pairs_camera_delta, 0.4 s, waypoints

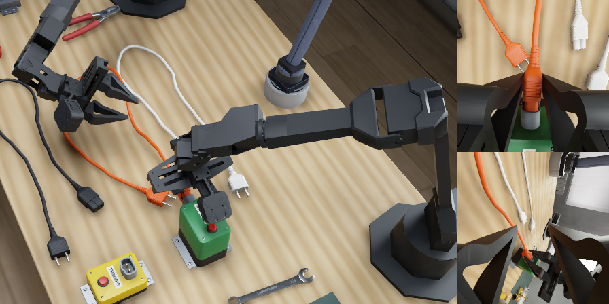R -196 -84 1206, 82 32 47, 54 -68 -49, 40. L -89 65 1167, -23 40 89, 87 -32 37, 19. Camera 1039, 10 -61 -79

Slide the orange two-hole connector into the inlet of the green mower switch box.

R: rotation rx=-0.1 ry=+0.0 rz=+0.0 | L: position x=+4 y=+5 z=-3 rotation rx=-0.1 ry=-0.2 rz=+0.0 grip=-5
